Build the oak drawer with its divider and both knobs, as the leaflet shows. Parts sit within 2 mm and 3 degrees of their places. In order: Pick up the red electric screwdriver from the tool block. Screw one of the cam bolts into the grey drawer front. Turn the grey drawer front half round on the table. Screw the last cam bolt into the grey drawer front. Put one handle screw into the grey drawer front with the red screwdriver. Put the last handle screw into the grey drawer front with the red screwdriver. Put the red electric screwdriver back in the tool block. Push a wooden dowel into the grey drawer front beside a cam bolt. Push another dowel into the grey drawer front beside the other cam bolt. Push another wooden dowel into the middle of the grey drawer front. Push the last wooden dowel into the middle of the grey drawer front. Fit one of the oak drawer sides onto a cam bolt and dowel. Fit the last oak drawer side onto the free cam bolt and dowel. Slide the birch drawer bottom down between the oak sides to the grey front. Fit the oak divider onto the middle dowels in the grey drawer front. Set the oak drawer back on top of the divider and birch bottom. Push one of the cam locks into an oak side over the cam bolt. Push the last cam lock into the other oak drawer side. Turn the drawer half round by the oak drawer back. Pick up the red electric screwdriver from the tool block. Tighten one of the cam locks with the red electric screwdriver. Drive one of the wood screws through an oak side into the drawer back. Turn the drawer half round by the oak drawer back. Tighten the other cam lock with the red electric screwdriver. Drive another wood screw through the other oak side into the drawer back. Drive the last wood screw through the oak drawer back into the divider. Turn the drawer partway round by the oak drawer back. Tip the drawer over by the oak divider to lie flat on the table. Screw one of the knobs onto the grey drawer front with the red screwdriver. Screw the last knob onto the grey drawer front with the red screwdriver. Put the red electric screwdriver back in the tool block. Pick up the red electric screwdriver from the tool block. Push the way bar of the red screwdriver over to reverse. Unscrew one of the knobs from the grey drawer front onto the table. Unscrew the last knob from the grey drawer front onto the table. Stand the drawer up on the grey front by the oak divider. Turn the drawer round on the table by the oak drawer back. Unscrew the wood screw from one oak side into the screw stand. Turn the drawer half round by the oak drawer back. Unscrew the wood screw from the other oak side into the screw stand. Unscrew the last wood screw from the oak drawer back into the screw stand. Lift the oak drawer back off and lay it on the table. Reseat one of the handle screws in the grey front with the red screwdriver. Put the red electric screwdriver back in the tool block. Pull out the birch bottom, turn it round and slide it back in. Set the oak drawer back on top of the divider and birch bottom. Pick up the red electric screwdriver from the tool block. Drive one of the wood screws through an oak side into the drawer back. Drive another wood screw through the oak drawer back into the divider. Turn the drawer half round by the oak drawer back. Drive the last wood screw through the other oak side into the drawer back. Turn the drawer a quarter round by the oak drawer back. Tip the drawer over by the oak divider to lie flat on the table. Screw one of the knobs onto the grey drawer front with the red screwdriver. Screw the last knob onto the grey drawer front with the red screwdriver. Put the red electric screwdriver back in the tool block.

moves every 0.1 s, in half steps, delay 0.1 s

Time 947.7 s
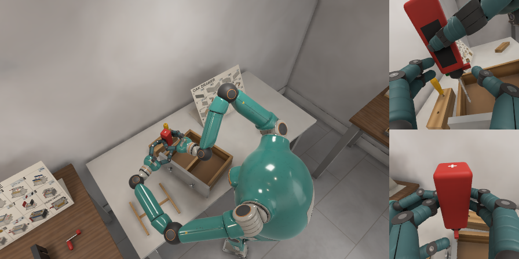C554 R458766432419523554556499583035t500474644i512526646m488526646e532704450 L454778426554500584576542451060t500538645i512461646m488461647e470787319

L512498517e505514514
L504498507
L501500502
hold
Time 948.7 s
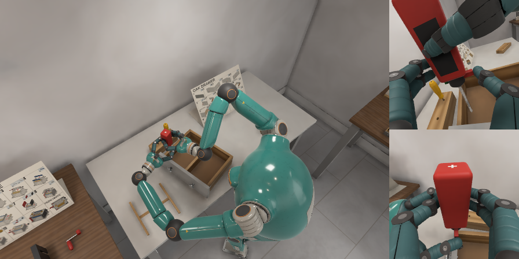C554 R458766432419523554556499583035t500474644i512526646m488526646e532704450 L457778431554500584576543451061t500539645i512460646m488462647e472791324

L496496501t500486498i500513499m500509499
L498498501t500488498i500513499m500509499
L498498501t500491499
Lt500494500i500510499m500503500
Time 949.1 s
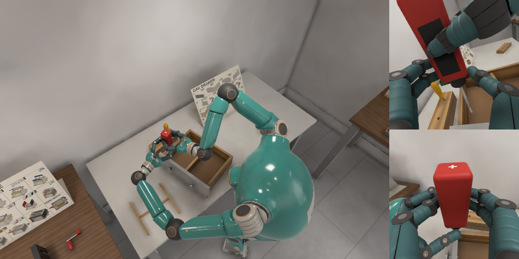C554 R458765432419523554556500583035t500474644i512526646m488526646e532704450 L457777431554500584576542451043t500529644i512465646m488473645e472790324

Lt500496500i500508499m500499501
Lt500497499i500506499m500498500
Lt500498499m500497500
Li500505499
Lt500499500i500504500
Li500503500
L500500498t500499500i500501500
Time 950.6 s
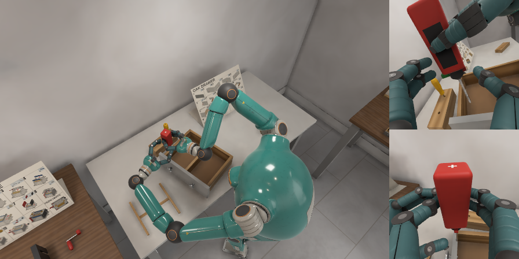C554 R458766432419523554556499583035t500474644i512526646m488526646e532704450 L453778424554500584576543451066t500541645i512455646m488461646e472791322

L472498454
L485502476
hold
hold
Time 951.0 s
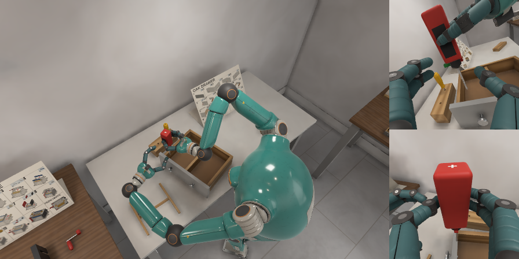C554 R458766432419523554556499583035t500474644i512526646m488526646e532704450 L448778416554500584576543451067t500542645i512458647m488458647e472791318

hold
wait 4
B500500495
B501499482
B502499464
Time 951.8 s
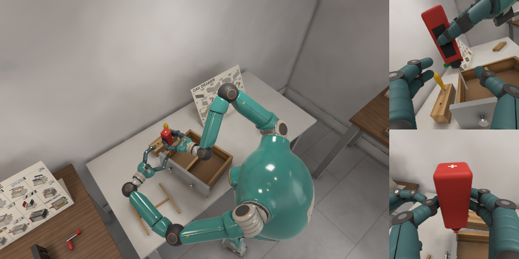C554 R458766433420523555557499582035t500474644i512526646m488526646e532704450 L448778417555500583576543450067t500542645i512458647m488458647e472790319

B503499449
B504498441
B504498440
B503498447
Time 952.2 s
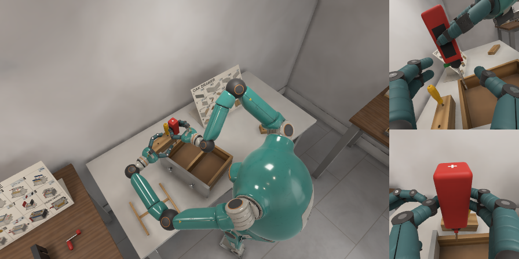C554 R468766453429523567568499573035t500474644i512526646m488526646e542704457 L455778439567500574567543439067t500542645i512458647m488458647e464790335

B502499461
B501500481
hold
hold
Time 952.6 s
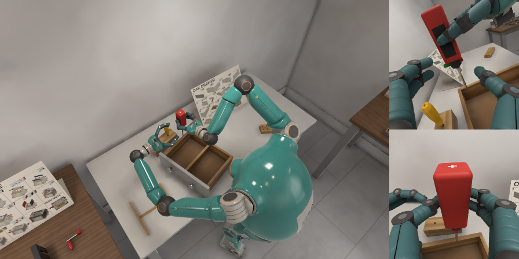C554 R475766465436523573575499566035t500474644i512526646m488526646e552704462 L462778452574500567561543433067t500542645i512458647m488458647e460790351

hold
hold
R502500500492506500500 L496492489497498497500t500498501i500502500m500502500
R504502501482512500500 L490484473494496492500t500495501i500510500m500510500
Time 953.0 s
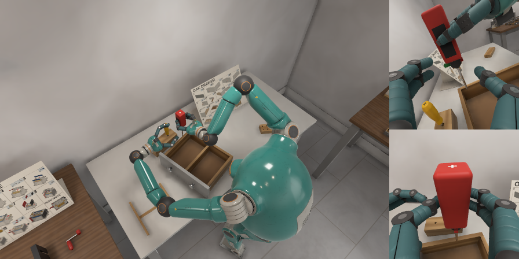C554 R475766464436523573575499566035t500474644i512526646m488526646e551704462 L461778451574500567561543433067t500542645i512458647m488458647e460790350

R508506500469520499500 L481486448487494487500t500495500i500511500m500511500e499508452
R512510503457528498500 L477498431482492481500t500495500i500505500m500505500e503516435
R514514503451532499500 L476530427480492481500t500495500i500504500m500504500
R513516505449532500500 L477564433482492481500t500495500
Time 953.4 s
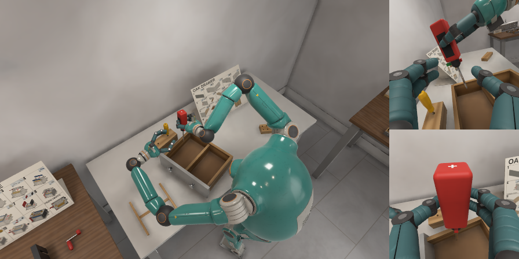C554 R477768465449543574585514550035t500474644i512526646m488526646e552705465 L457776439570499571569528433053t500537646i512467647m488467647e460792340

R513524505447534500500 L480588444485494484500t500496499i500504499m500504499
R513528507447534498500 L486600456488496489500t500487497i500512498m500512498
R513534507447534498500 L486608462490496491500t500499500i500501500m500501500
R515542508447534500500 L488616464490496491500i500498501e521532482
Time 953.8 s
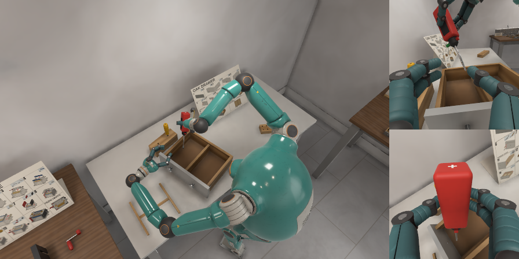C554 R481775465467571562594528519035t500474644i512526646m488526646e554709473 L453796428567500574574514434037t500528644i512474646m488474646e463799329

R515552506447534500500 L489616469490496491500m500495501e518530492
R517560508447534500500 L490614471492496492500e518530504
R515568508445534499500 L492608471494498492500
R517574508445534499500e519552550 L493598476493498494500i500499500m500499500
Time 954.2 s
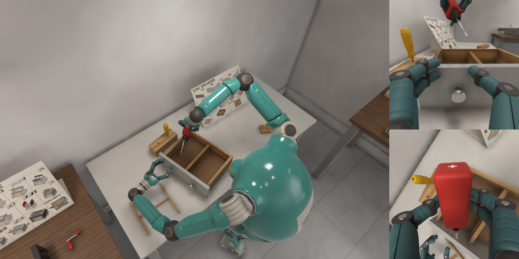C554 R484787466480591536594528483035t500474644i512526646m488526646e557717483 L450820421564501577576504436045t500532645i512470647m488470647e468806327

R516582510447534498500 L496574483493498496500
R517582508449532498500 L496544489
R517584508449532498500 L497520495498500500500
R515582508453530499500 L500506500
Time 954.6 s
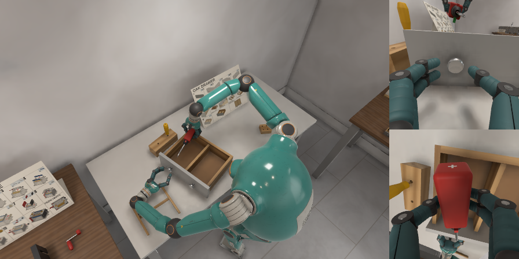C554 R488805467486599502586513451035t500474644i512526646m488526646e562730494 L449834418564501577577500436045t500532645i512469647m488469647e470810331

R511562507465522500500
R507540504477514501500
R504516499489506502500
hold
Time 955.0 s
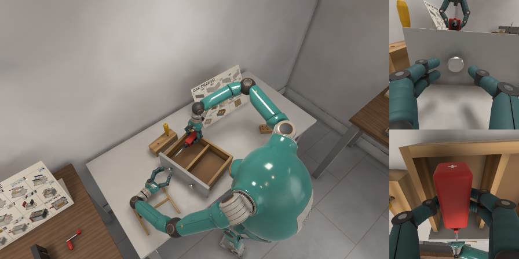C554 R489817468484597482578501438035t500474644i512526646m488526646e567743501 L449834418564502577577500436045t500532645i512469647m488469647e470810332

hold
hold
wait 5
L507500506t500498500i500502500m500502500
L516500512t500491498i500507498m500507498
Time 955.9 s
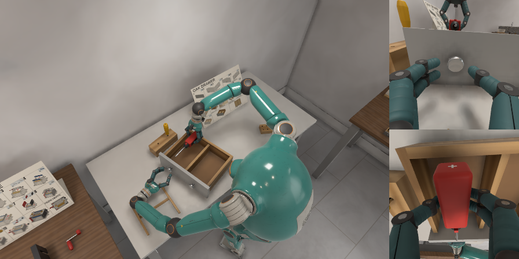C554 R490818468484597481578500437035t500474644i512526646m488526646e567744502 L449834418564502577577500436045t500532645i512469647m488469647e470810331

L521500515t500496499i500503499m500503499
L519500515500498500500t500501500i500499500m500499500
L512498509t500504501i500498501m500497501
Li500498501m500498501
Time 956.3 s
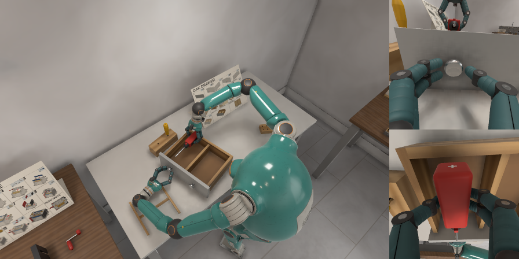C554 R490818468484597481578500437035t500474644i512526646m488526646e567744502 L453835421563502577577500437037t500527644i512473646m488473646e471811330

hold
hold
L500502500t500497500i500503500m500503500
Rt500541477i500463482m500463483 L500504500t500487497i500510498m500510498
Lt500494500i500507500m500507500
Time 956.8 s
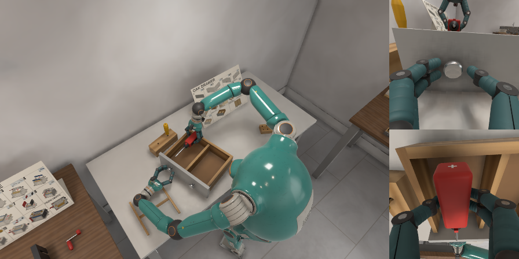C554 R490818468484597481578500437035t500474644i512526646m488526646e567743502 L453834421563502578578500437041t500530645i512471647m488471647e472812330

Lt500490501i500512500m500511500
Lt500498500i500502500m500502500
Lt500485494i500511496m500511496
Lt500476488i500518492m500516493
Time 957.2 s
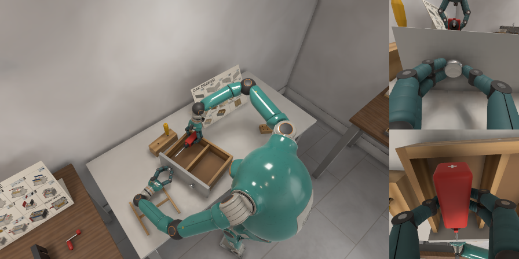C554 R490818468484597481578500437035t500474644i512526646m488526646e567743502 L453835421563502578578500437024t500521646i512479647m488480647e472812330

Lt500477489
Lt500475488i500521492m500518493
L498500500t500476489m500517494
hold
Lt500474487i500522491m500518493
R500500500 Lt500475488i500521492
R498508500 Lt500476489m500517494
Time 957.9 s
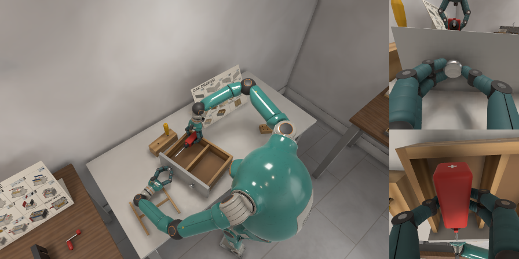C554 R490818468484597481578500437035t500474644i512526646m488526646e567743502 L453835421563502578578500437021t500519644i512480646m488482645e472812330

R499518498
R500536498498500500500
R501550496498500501500
R501558496498500501500
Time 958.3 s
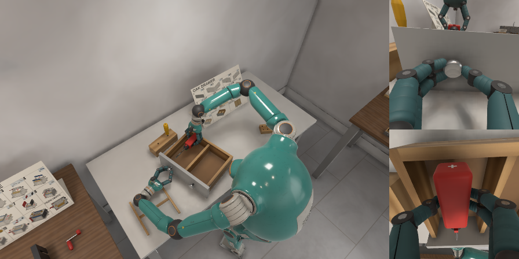C554 R490824467484597480578500437035t500474644i512526646m488526646e567746501 L453835421563502578578500437021t500519644i512480646m488482645e472812330

R499556496
R499544498498500501500
R500526498
R502512499
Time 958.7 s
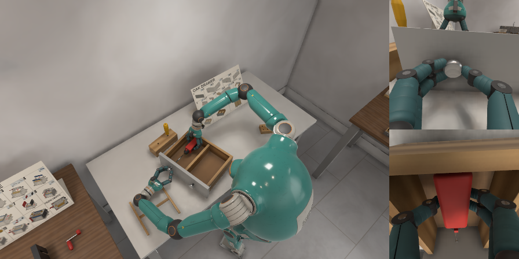C554 R489835467483596479578500437035t500474644i512526646m488526646e565753501 L453835421563502578578500437021t500519644i512480646m488482645e472812330

hold
R500498500
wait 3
R497498495
R494498492
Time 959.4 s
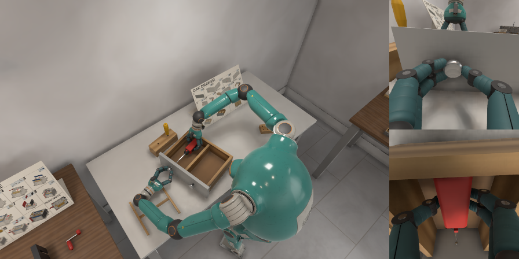C554 R490836467483596479578500437035t500474644i512526646m488526646e565754502 L453835421563502578578500437021t500519644i512480646m488482645e472812330

R493498494
hold
hold
hold
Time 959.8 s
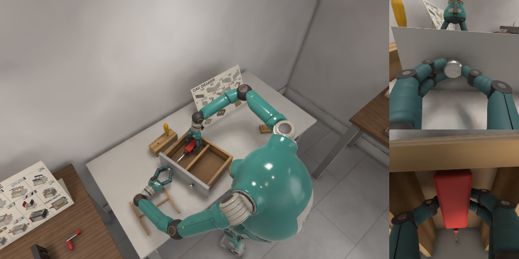C554 R488836466483596479578500437035t500474644i512526646m488526646e564754501 L453835421563502578578500437021t500519644i512480646m488482645e472812330

R500498500
R499498498
R497498495
R495498495
R495496495
R496496493e493492494
